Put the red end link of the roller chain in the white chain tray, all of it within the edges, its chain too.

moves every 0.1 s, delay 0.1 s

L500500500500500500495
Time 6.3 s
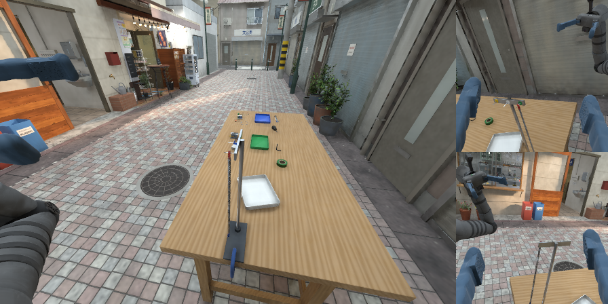C532 R566514283412507547543471586124e646590246 L454514295596507529524539411124e386587307

L502502502499500501500
L504504505499501503479
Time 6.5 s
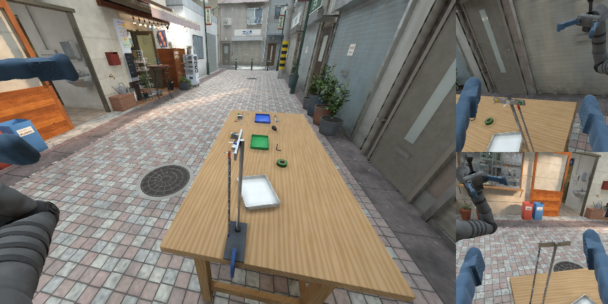C532 R566514283412507547543471586124e646590246 L454514295596507529524539411124e386587307

L510509513497502506500
L516515521495503510480
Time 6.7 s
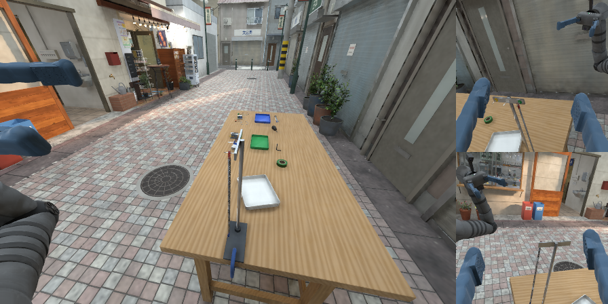C532 R566514283412507547543471586124e646590246 L454515296596509528523539411103e386587307

L522522528492504513500
L527527533491505516477
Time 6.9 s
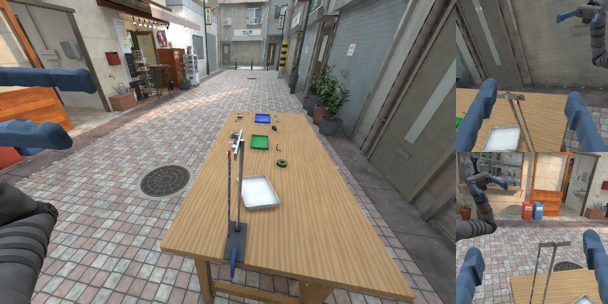C532 R566514283412507547543471586124e646590246 L457517300595515526519537409084e385587307

L529530536490506518500e496488501
L531531538490506519477e498482505
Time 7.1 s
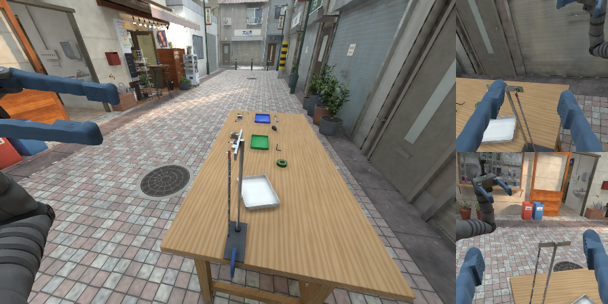C532 R566514283412507547543471586124e646590246 L460520304595522523514535407068e384586306

L531531538490506520500e501478508
L532532537490505519479e505475512
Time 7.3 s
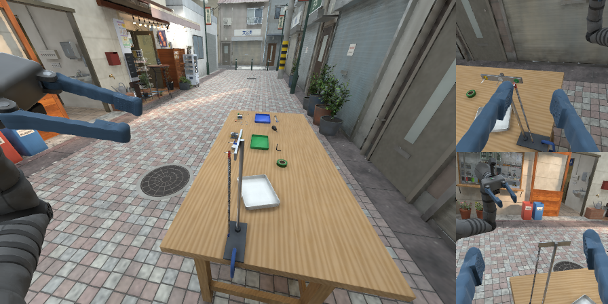C532 R566514283412507547543471586124e646590246 L466527311592536516505529405045e384584306

L533532536490505519500e510474515
L533532535490505519500e515474519
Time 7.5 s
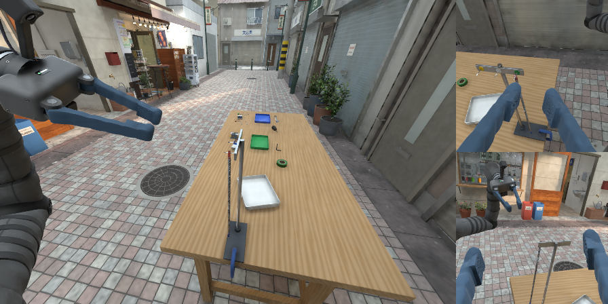C532 R566514283412507547543471586124e646590246 L471532317588547511499524403027e384580308

L534533533490505519500
L535533531490506520500
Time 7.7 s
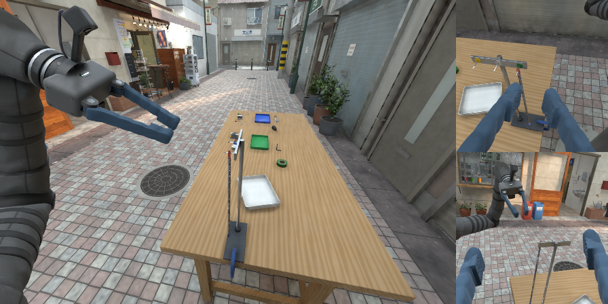C532 R566514283412507547543471586124e646590246 L477537323583556505494518402027e386576311

L535533527491505519500
L535531522492505518500
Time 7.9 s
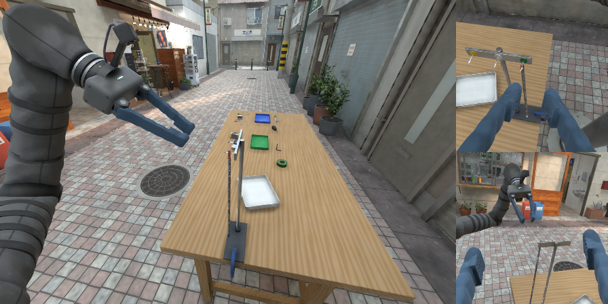C532 R566514283412507547543471586124e646590246 L482542328576565498489511401027e390572315

L530526515493504514500
L523519508495503511500
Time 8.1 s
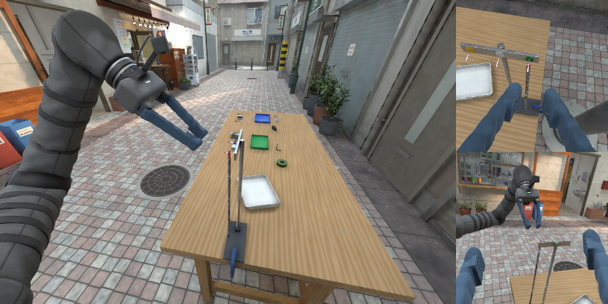C532 R566514283412507547543471586124e646590246 L488547331569572493485505401027e395568318

L514512503
hold
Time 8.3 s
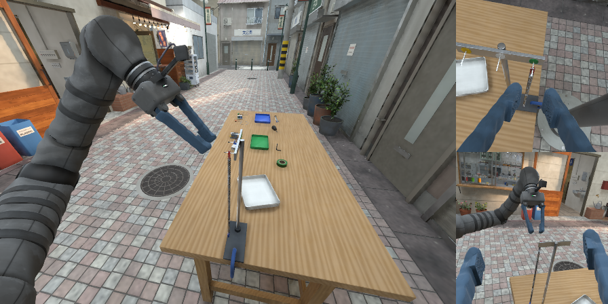C532 R566514283412507547543471586124e646590246 L491550332565576489483501402027e399566321

L503502500500500501500
hold
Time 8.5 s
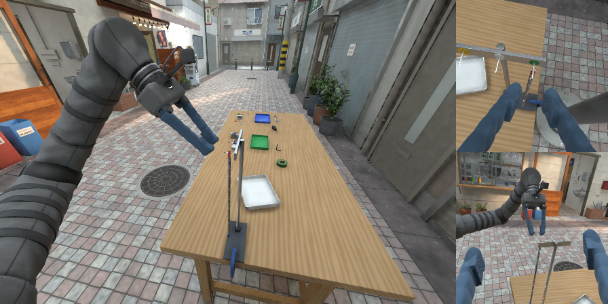C532 R566514283412507547543471586124e646590246 L492551332564576489482500402027e400565322

hold
hold
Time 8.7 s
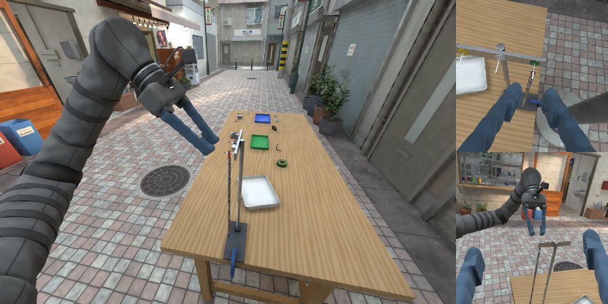C532 R566514283412507547543471586124e646590246 L493551332563577489482500402027e400565322

L502502500
L505505499
L511509498
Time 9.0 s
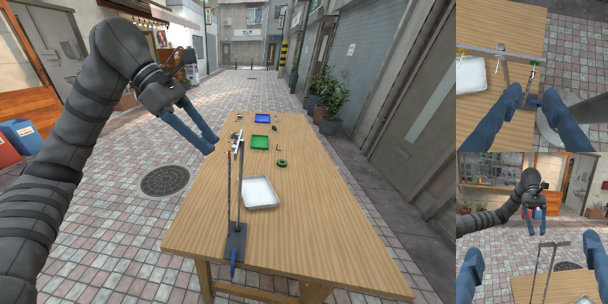C532 R566514283412507547543471586124e646590246 L493551332563577489482500402027e400565322

L516512497
L519514497
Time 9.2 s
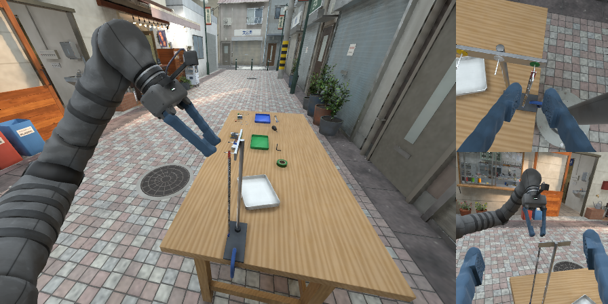C532 R566514283412507547543471586124e646590246 L494552332563577489483500402027e401565322

L520514497
L517512497e514511505
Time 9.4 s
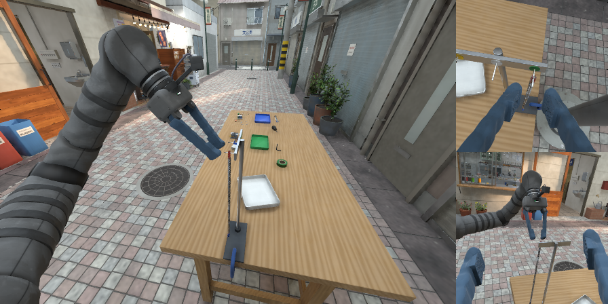C532 R566514283412507547543471586124e646590246 L497555332563577489483500402027e403567323

L514509498
hold
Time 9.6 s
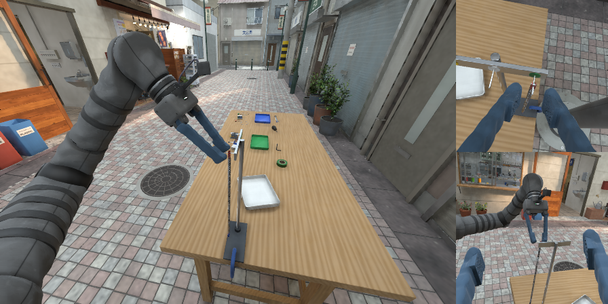C532 R566514283412507546543471586124e646590246 L500557331563577489482500402027e405568324

hold
hold
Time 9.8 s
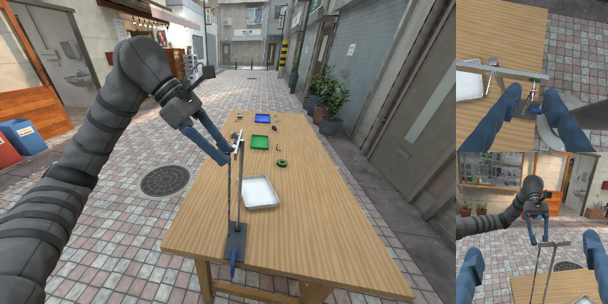C532 R566514283412507547543471586124e646590246 L502558331563577489482500402027e407570324

L500500500500500500473
hold
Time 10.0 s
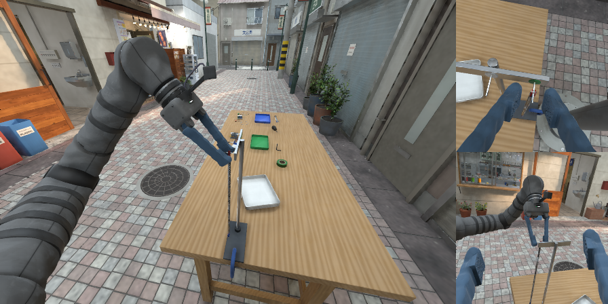C532 R566514283412507547543471586124e646590246 L502558331563577489483500402027e407570325

hold
hold
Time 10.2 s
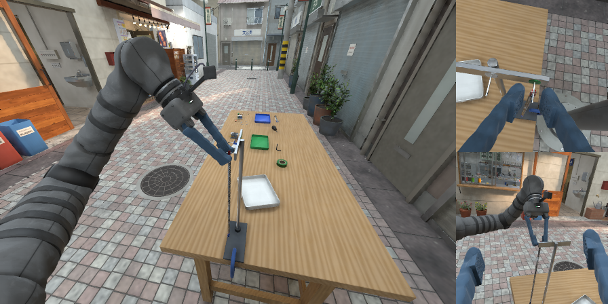C532 R566514283412507547543471586124e646590246 L502558331563577489483500402009e407570325

hold
hold
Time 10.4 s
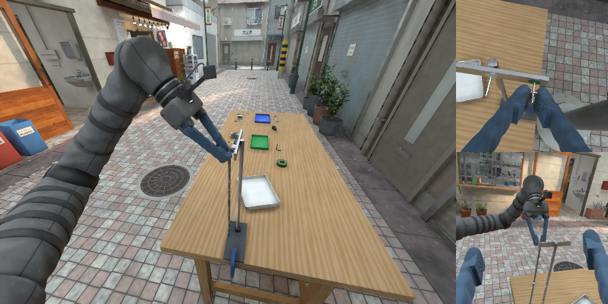C532 R566514283412507547543471586124e646590246 L502558331563577489482500402006e407570325

hold
hold
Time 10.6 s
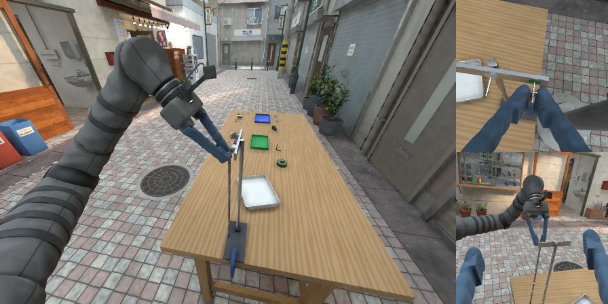C532 R566514283412507547543471586124e646590246 L502558331563577489482500402006e407570325

hold
hold
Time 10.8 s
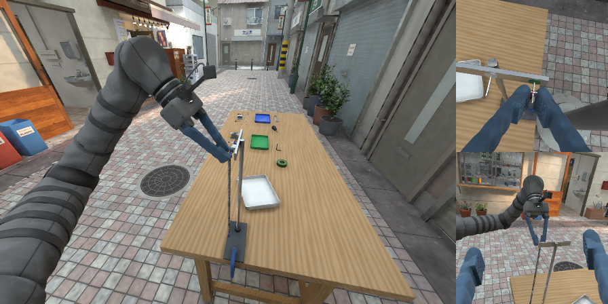C532 R566514283412507547543471586124e646590246 L502558331563577489482500402006e407570325

hold
hold
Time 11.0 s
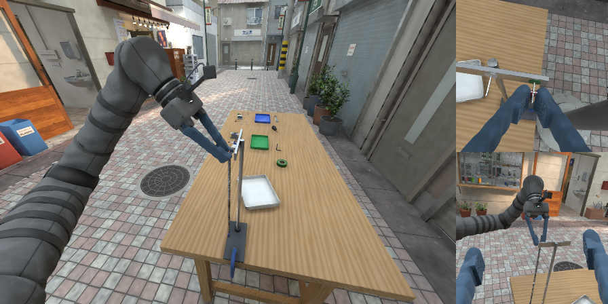C532 R566514283412507547543471586124e646590246 L502558331563577489482500402006e407570325

hold
L498500500
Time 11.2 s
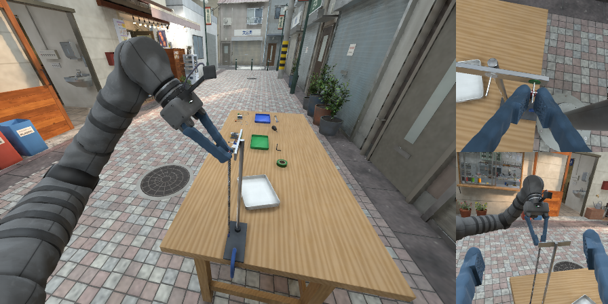C532 R566514283412507547543471586124e646590246 L502558331563577489482500402006e407570325

L494500501
L488500502
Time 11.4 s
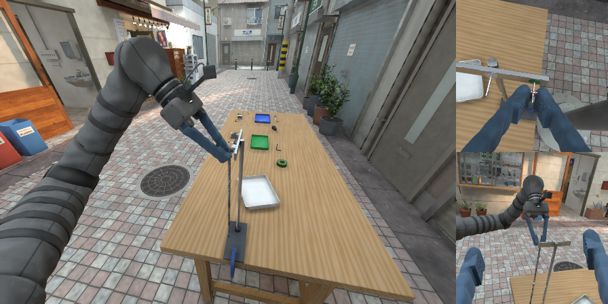C532 R566514283412507547543471586124e646590246 L502558331563577489482500402006e407570325

L483500503
L479499504
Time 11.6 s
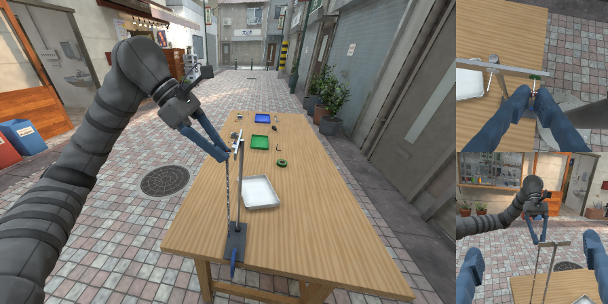C532 R566514283412507547543471586124e646590246 L500558331563577489482500402006e406570324

L477497505
L479494512500498500500
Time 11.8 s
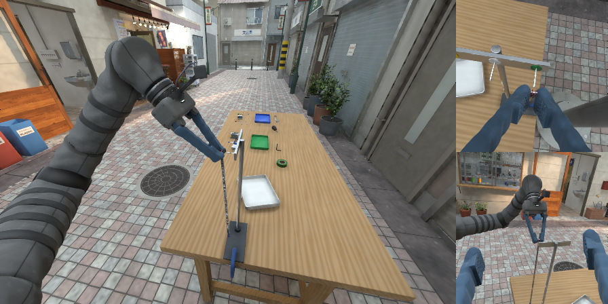C532 R566514283412507547543471586124e646590246 L496558332563576489483500402006e403570323

L482491520500496500500
L488490530500494499500
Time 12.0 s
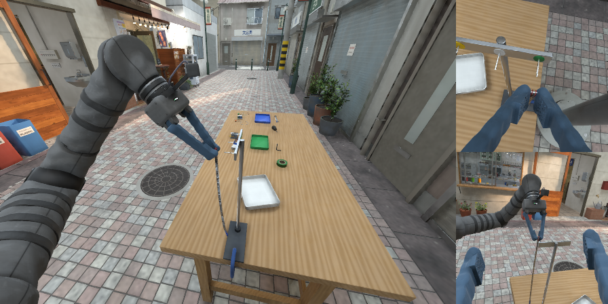C532 R566514283412507547543471586124e646590246 L493557334564576489483500401006e400569321

L495490537500493499500
L503491544500493499500
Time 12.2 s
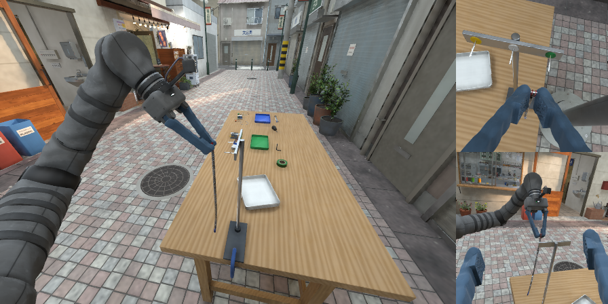C532 R566514283412507547543471586124e646590246 L491555338564576491486500401006e399568321

L510493550500492499500e517490509
L518496554501492499500e524491512
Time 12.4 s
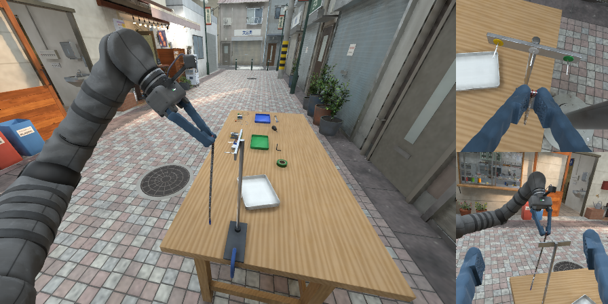C532 R566514283412507547543471586124e646590246 L491554346565576493490499400006e399566321

L524498556501491499500e529492514
L532499558501490499500
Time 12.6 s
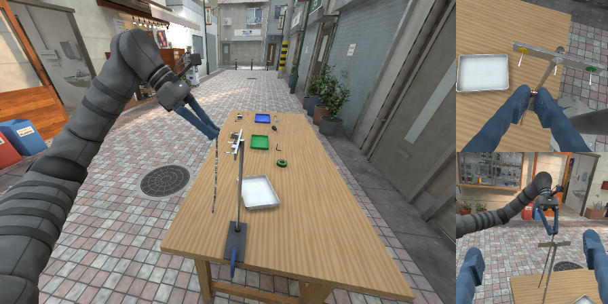C532 R566514283412507547543471586124e646590246 L493553352565576495493499400006e403564323

L538500558501490499500
L544500558501490499500
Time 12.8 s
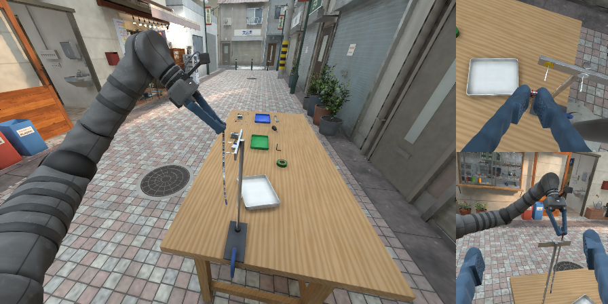C532 R566514283412507547543471586124e646590246 L499553363566575499499499400006e408562326

L548500556501490499500
L550500553502490498500
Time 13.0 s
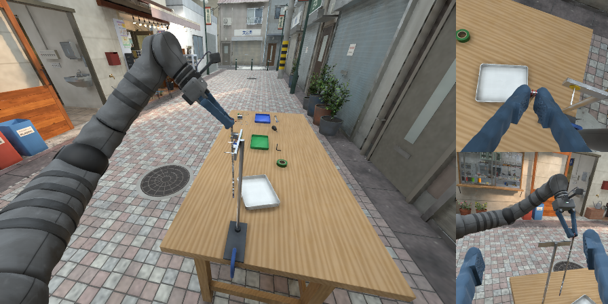C532 R566514283412507547543471586124e646590246 L506553373566575502504499400006e415560328

L550500549502490498500
L547500543502490498500e550491507
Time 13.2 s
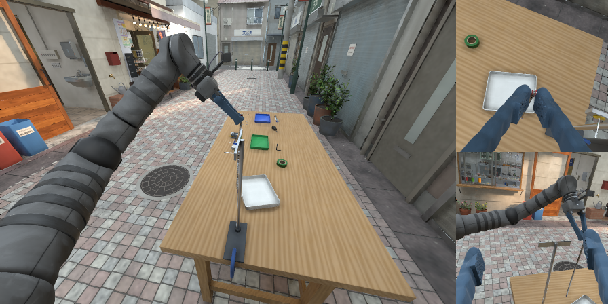C532 R566514283412507547543471586124e646590246 L514553381567574505509499400006e423557330

L544500538501490499500
L539500533501491499500
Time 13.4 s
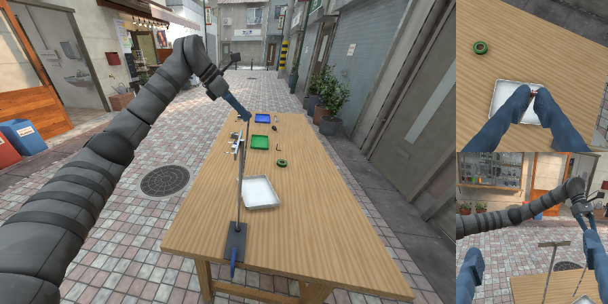C532 R566514283412507547543471586124e646590246 L521553388567574509514499401006e431554332

L534500528501492499500
L528500523502492499500
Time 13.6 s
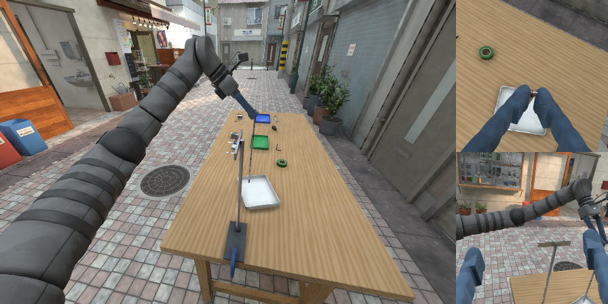C532 R566514283412507547543471586124e646590246 L527553393567574512518499402006e439553332

L523500518502493499500
L515500511501495499500
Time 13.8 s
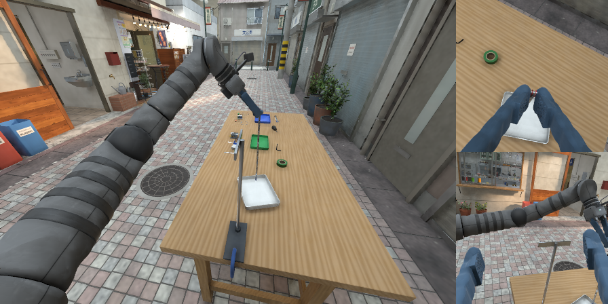C532 R566514283412507547543471586124e646590246 L531553397566573515522500403006e444551332

L508499506
hold
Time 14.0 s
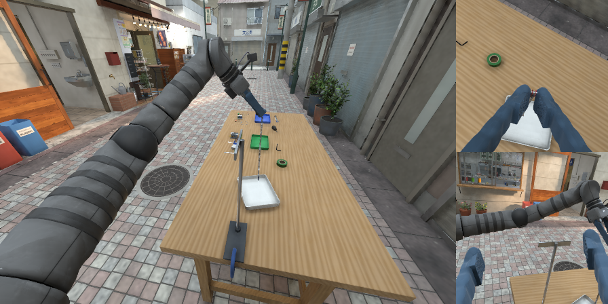C532 R566514283412507547543471586124e646590246 L534553399566573517525500403006e447550332

hold
hold
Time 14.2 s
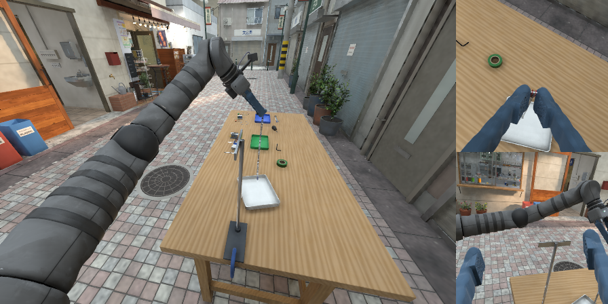C532 R566514283412507547543471586124e646590246 L534553399566573517525500403006e448550332

hold
hold
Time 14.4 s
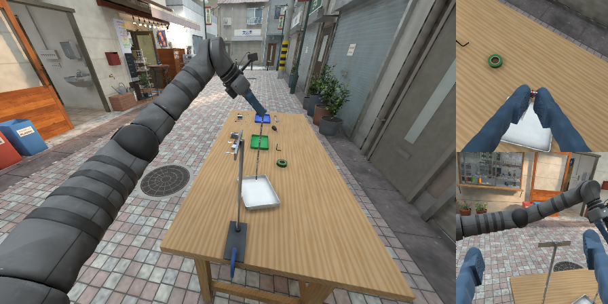C532 R566514283412507547543471586124e646590246 L534553399566573517526500403006e448550332

hold
hold
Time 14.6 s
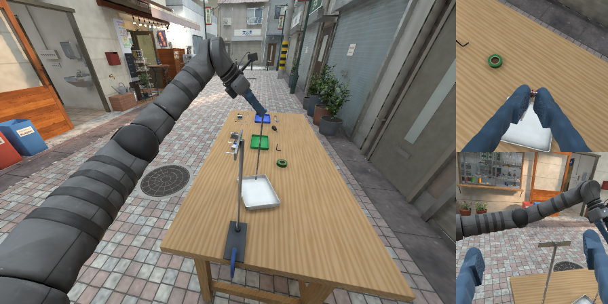C532 R566514283412507547543471586124e646590246 L534553399566573517525500403006e448550332

hold
hold
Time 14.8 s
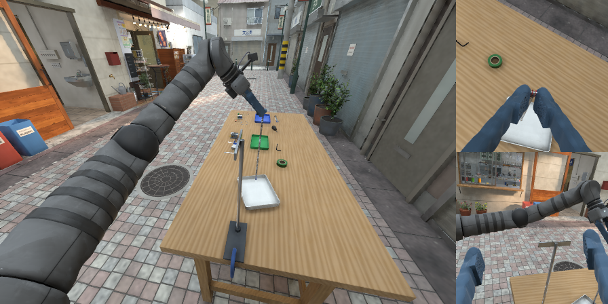C532 R566514283412507547543471586124e646590246 L534553399566573517525500403006e448550332

hold
hold
